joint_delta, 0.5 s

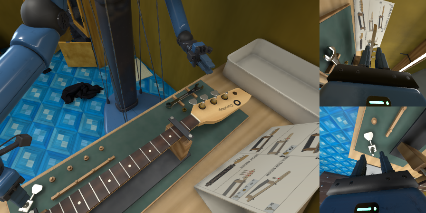R joints 53 24 61 0 -77 3, 399 -639 95, 9 -12 -99, 83 56 1, 40. L joints -18 -23 79 -2 35 -88, 413 101 134, 94 -33 0, 0 0 100, 20. Torso joints 830. Base. Camera 697 -456 605, -44 44 -78, 66 75 6

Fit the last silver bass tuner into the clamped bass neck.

R500529400500571500490 B500500500
